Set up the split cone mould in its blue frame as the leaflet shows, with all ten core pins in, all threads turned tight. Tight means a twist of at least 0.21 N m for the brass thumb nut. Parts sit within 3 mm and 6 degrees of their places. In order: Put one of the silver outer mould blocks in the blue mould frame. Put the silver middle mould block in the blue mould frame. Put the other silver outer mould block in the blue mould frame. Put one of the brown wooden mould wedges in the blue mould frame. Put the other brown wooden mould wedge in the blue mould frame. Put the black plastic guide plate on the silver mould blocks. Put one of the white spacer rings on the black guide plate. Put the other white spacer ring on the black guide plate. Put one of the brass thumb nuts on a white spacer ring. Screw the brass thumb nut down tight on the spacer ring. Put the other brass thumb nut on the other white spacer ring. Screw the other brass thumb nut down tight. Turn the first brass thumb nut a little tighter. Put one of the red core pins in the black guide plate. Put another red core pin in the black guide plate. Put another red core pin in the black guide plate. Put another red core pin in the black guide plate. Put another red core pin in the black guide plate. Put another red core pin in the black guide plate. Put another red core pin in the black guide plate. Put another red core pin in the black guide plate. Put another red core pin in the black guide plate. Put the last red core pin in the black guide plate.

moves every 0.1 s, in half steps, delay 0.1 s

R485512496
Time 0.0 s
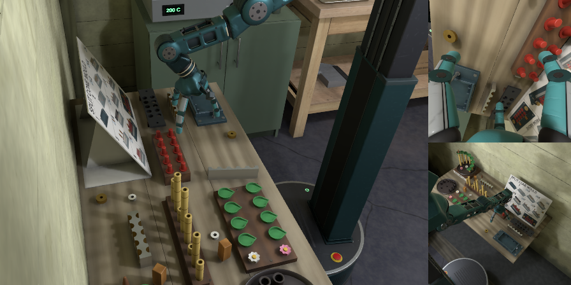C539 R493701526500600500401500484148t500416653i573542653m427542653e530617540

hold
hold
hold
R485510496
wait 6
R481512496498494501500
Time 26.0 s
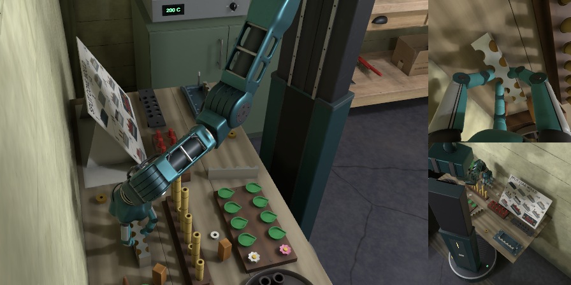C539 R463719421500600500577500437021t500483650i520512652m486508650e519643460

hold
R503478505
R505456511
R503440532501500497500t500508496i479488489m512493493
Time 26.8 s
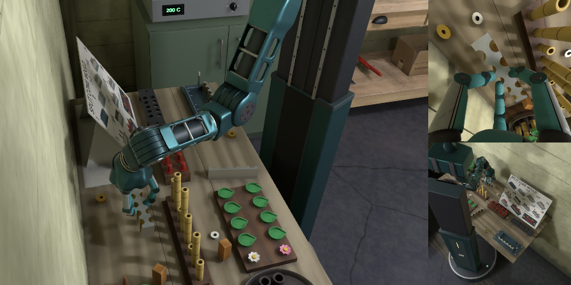C539 R463700436504600500577497437018t500486649i521512653m488507649e523650472

R504438590503500493500i475485486
R504438590503500493500t500509496
R503440588503500493500
R502446577501500494500
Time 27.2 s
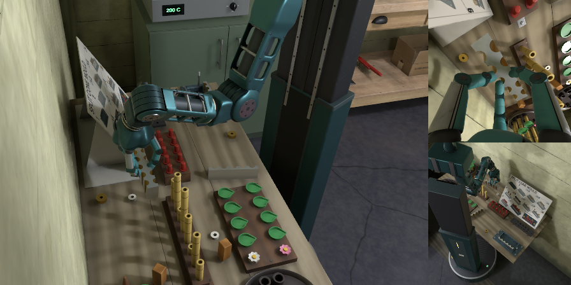C539 R464686455509600501577494437017t500487648i522513653m489506649e525652480

R502456562
R500468546501500497500
R502480530
R501490516502500499500
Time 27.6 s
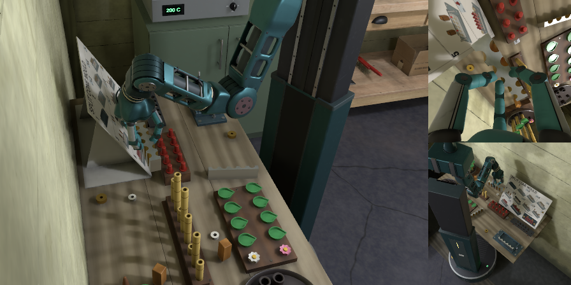C539 R464679466511599501577492437017t500487649i522513653m489506649e524653483

hold
hold
hold
hold
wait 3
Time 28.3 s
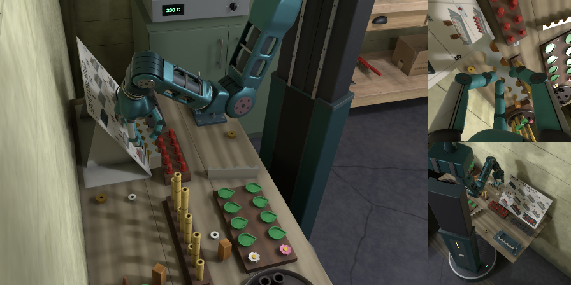C539 R464679466511599502577493436017t500487649i522513653m489506649e524653483

B497500500
B490500500
B479500500
B467500501
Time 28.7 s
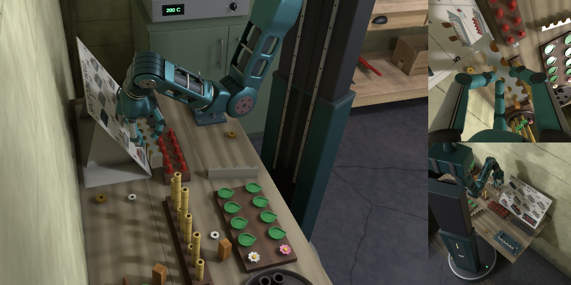C539 R466680469511599502577493436017t500487649i522513653m489506649e527653486

R510496508 B457500501
B449500501
B442500501
B438500501
